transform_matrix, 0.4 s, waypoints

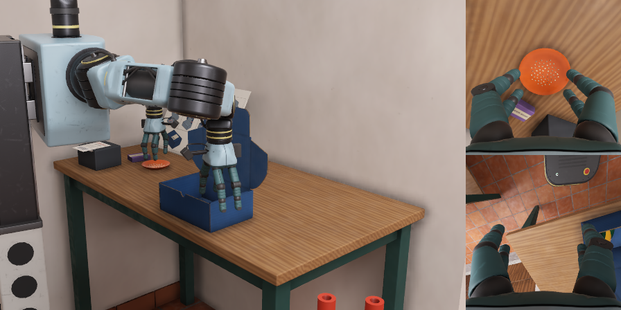R 324 -250 151, 0 0 -100, 7 100 0, 112, tips 19 -66 131, 19 66 131, -19 66 131, -19 -66 131. L 436 496 53, 0 0 -100, -71 -71 0, 68, tips 19 42 131, 19 -42 131, -19 -42 131, -19 42 131. Base. Camera -226 -1366 611, 45 85 -28, 89 -46 0
right matrix: -0.997 0.071 -0.003 0.324 0.071 0.997 -0.003 -0.250 0.003 -0.003 -1.000 0.151; gripper: 0.112; thumb: 0.019 -0.066 0.131; index: 0.019 0.066 0.131; middle: -0.019 0.066 0.131; ring: -0.019 -0.066 0.131
left matrix: 0.709 -0.705 -0.002 0.436 -0.705 -0.709 -0.002 0.496 0.000 0.002 -1.000 0.053; gripper: 0.068; thumb: 0.019 0.042 0.131; index: 0.019 -0.042 0.131; middle: -0.019 -0.042 0.131; ring: -0.019 0.042 0.131
base: 0.000 0.000 0.000

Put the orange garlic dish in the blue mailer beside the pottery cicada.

right matrix: -0.997 0.071 -0.002 0.324 0.071 0.997 -0.001 -0.250 0.002 -0.001 -1.000 0.151; middle: -0.019 0.066 0.132
left matrix: 0.708 -0.706 0.003 0.436 -0.706 -0.708 0.004 0.496 -0.001 -0.005 -1.000 0.049; middle: -0.019 -0.043 0.131; ring: -0.019 0.043 0.131
